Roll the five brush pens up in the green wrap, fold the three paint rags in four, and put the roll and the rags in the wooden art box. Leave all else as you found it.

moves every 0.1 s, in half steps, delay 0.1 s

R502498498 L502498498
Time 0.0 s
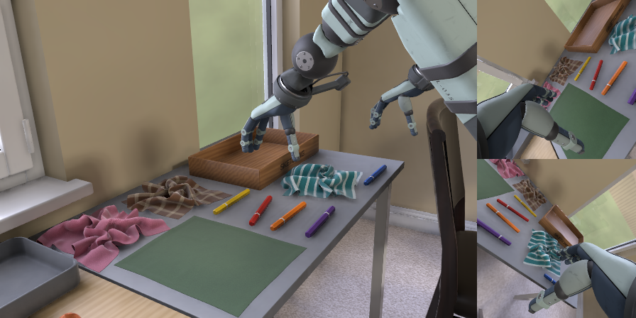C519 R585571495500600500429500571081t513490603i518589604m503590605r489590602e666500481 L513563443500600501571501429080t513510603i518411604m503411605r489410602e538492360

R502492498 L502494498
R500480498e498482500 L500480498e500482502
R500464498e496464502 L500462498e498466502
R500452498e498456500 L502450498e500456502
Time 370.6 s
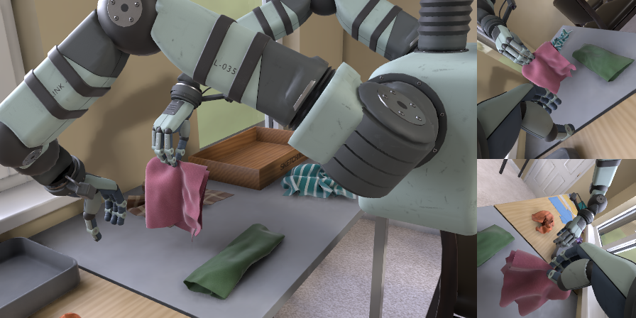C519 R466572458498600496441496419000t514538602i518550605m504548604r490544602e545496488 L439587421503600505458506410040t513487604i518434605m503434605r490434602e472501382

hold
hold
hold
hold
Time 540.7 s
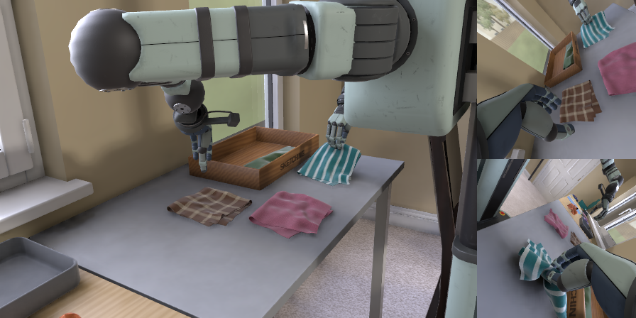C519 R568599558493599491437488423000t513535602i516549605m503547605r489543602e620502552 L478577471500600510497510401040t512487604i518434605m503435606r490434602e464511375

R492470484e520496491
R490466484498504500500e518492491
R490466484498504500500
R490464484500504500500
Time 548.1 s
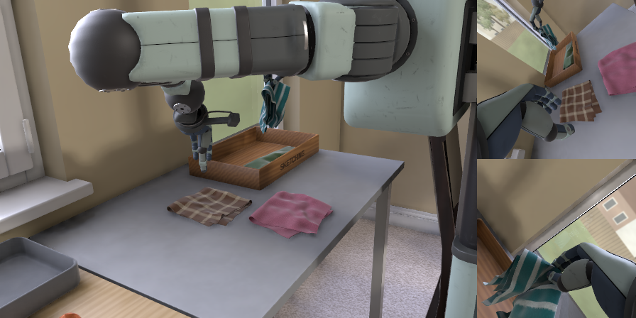C519 R520561601466593515416463540000t512536602i516549605m503547605r489543602e598481550 L478577471500600510497510401040t512487604i518434605m503435606r490434602e464511375

R453500539506512508500
R449502540506510508500
R445504542506510508500
R443506542504508506500
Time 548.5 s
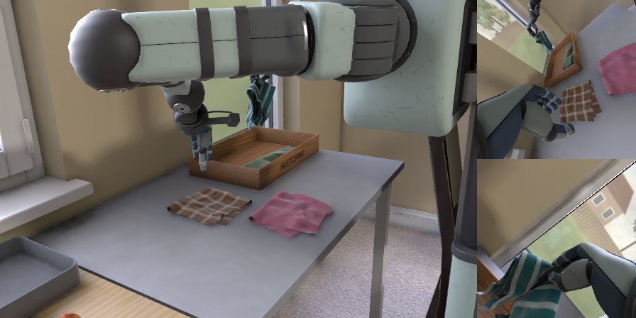C519 R509562611463590522423457547000t512536602i516549605m503548605r489543602e588487552 L478577470500600510497510401040t512487604i518434605m503435606r490434602e464511375

R445506540504506506500
R455508533504506506500
R465512525504504504500
R478520513
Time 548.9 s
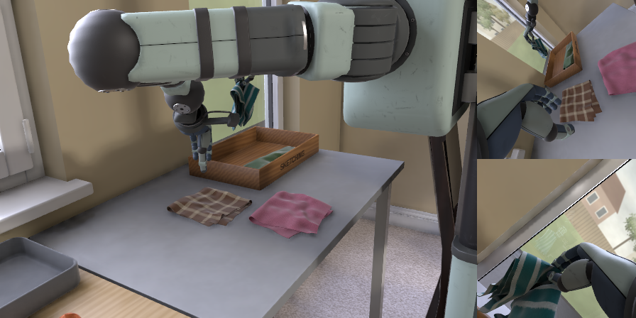C519 R496564621460588526428452550000t512536602i516549605m503548605r489543602e574500553 L478577471500600510497510401040t512487604i518434605m503435606r490434602e464511375

R488530504
R494532502
R496528500
R500516498
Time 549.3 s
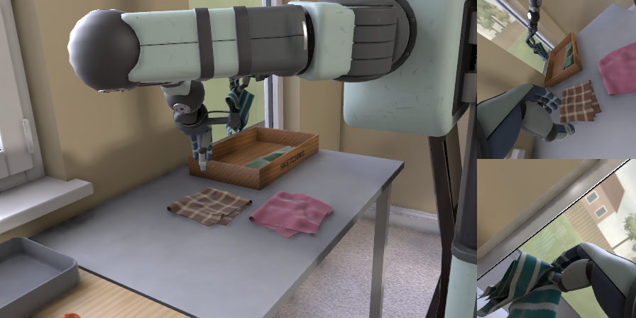C519 R493570623460588527428452550000t512536602i516549605m503548605r489543602e571506552 L478577470500600510497510401040t512487604i518434605m503435606r490434602e464511375

hold
hold
hold
hold
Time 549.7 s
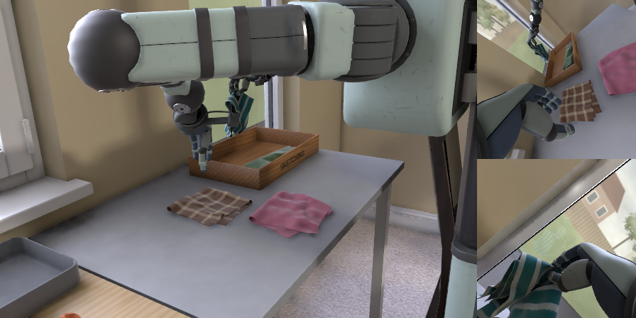C519 R493573623460587527428451550000t512536602i516549605m503548605r489543602e571508552 L478577470500600510497510401040t512487604i518434605m503435606r490434602e464511375

hold
hold
hold
hold
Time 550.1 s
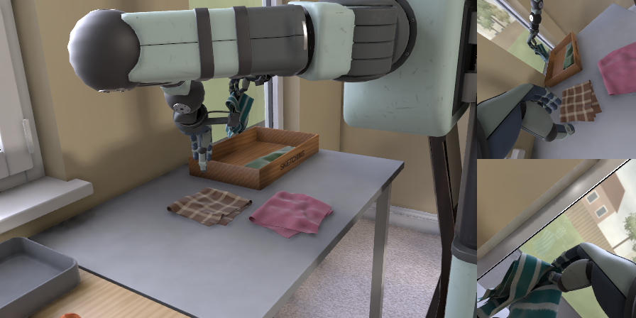C519 R493573623460587527428451550000t512536602i516549605m503548605r489543602e571508552 L478577470500600510497510401040t512487604i518434605m503435606r490434602e464511375

hold
hold
R504506494
R506518492
R508528490
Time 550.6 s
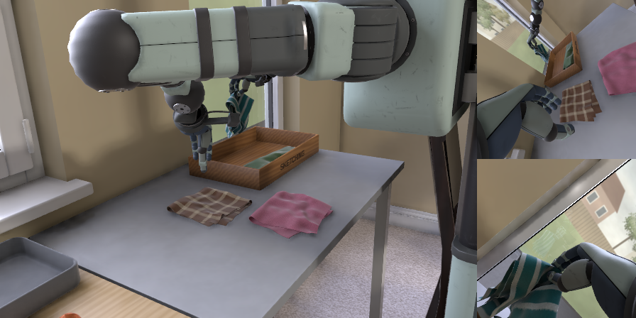C519 R494575622460587527428451550000t512536602i516549605m503548605r489543602e571509552 L478577470500600510497510401040t512487604i518434605m503435606r490434602e464511375

R510532488
R514530484
R519526481
R525522475
